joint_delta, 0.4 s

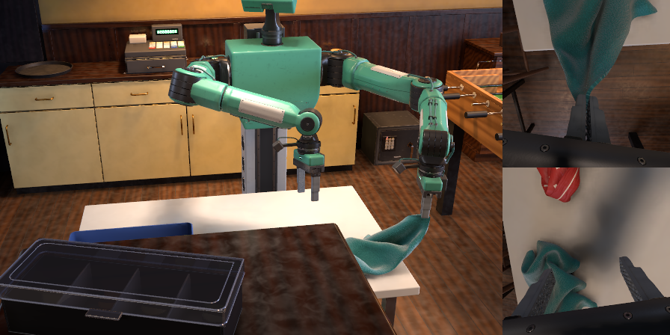R joints 103 14 -107 85 -87 76 -31, 654 -6 175, 18 -3 -98, -97 -20 -17, 81. L joints 90 30 -94 54 93 -86 -80, 783 299 149, 1 -1 -100, -97 24 -2, 3. Torso joints 636. Base. Camera 2127 -396 954, -90 14 -42, 16 99 -1

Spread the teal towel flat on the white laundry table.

R477376498399504494849494 L503499500493498494494502 B500500500
